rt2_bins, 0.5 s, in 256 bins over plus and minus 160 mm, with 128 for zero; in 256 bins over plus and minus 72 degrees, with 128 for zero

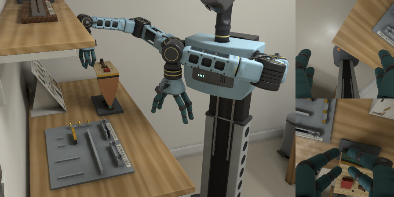R 252 -636 296, 2 2 -100, -35 -94 -2, 12, tips 19 -16 130, 19 13 129, -19 13 129, -19 -13 129. L 473 29 311, 0 0 -100, 0 -100 0, 112, tips 19 66 131, 19 -66 131, -19 -66 131, -19 66 131. Base. Camera 1321 580 822, -72 -56 -41, -61 79 -1

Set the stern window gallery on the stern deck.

0 184 155 90 128 128 164 199 128 124 129 128 133 130 128 133 130 128 123 130 128 128 128 128 128 128 0 128 128 128 128 128 128 128 128 128 128 128 128 128 128 128
